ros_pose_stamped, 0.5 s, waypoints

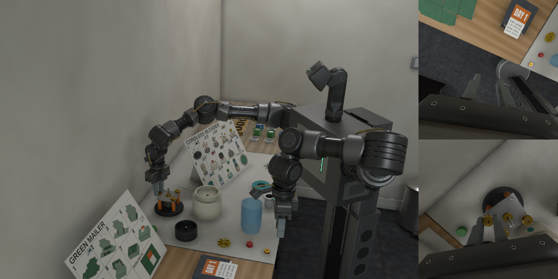R 655 -366 111, 0 0 -100, -86 -51 0, 20. L 441 311 326, 0 0 -100, -44 -90 0, 35. Base. Camera 1005 1190 1092, -32 -85 -42, -93 36 0
right_pose: {position: {x: 0.6553, y: -0.3661, z: 0.1109}, orientation: {x: -0.870, y: 0.493, z: 0.000, w: 0.002}}
right_gripper: {position: 0.0203}
left_pose: {position: {x: 0.4412, y: 0.3111, z: 0.3264}, orientation: {x: -0.974, y: 0.225, z: 0.000, w: 0.001}}
left_gripper: {position: 0.0353}
base: {forward: 0.0000, left: 0.0000, turn_left: 0.000}

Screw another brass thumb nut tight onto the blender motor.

right_pose: {position: {x: 0.6546, y: -0.3670, z: 0.1004}, orientation: {x: -0.870, y: 0.493, z: -0.001, w: -0.002}}
right_gripper: {position: 0.0000}
left_pose: {position: {x: 0.4413, y: 0.3110, z: 0.3262}, orientation: {x: -0.974, y: 0.225, z: 0.000, w: 0.002}}
base: {forward: 0.0000, left: 0.0000, turn_left: 0.001}
